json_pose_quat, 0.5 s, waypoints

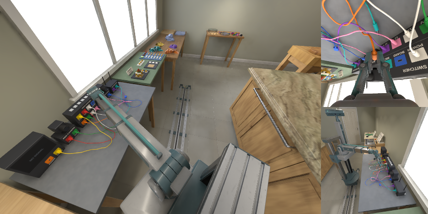R 836 -77 142, 47 -18 -87, 35 93 0, 11. Base. Camera 7 109 805, 45 -52 -73, -76 -65 0
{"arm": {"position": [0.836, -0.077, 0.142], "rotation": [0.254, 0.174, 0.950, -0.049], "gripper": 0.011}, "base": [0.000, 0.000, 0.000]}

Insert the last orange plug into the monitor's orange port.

{"arm": {"position": [0.744, 0.120, 0.142], "rotation": [0.255, -0.020, 0.967, 0.004], "gripper": 0.000}}
